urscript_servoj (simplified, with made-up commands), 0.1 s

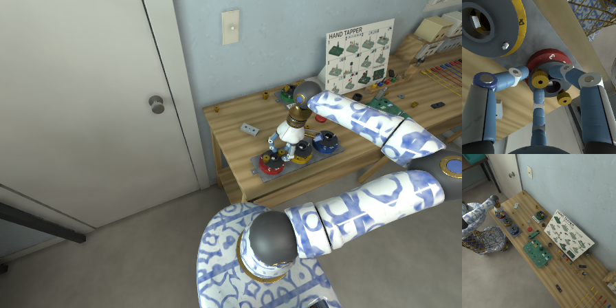R joints 103 68 96 122 -63 83 -90, 335 -217 77, -2 9 -100, -31 95 9, 35, tips 0 -25 146, 22 13 146, -22 12 146. Torso joints 523. Base. Head -22 55. Camera 7 124 676, 53 -21 -82, -37 -93 0
servoj([1.8018, 1.1822, 1.6692, 2.1318, -1.0949, 1.4402, -1.5724])
rq_move(192)
set_thumb([0.000, -0.025, 0.146])
set_index([0.022, 0.013, 0.146])
set_middle([-0.022, 0.012, 0.146])
set_torso([0.523])
set_base([0.000, 0.000, 0.0000])
set_head([-0.3823, 0.9596])

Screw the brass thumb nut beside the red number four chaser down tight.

servoj([1.8041, 1.1813, 1.6696, 2.1342, -1.0950, 1.4372, -1.5686])
set_index([0.022, 0.012, 0.146])
set_middle([-0.021, 0.012, 0.146])
set_base([0.000, 0.000, 0.0001])
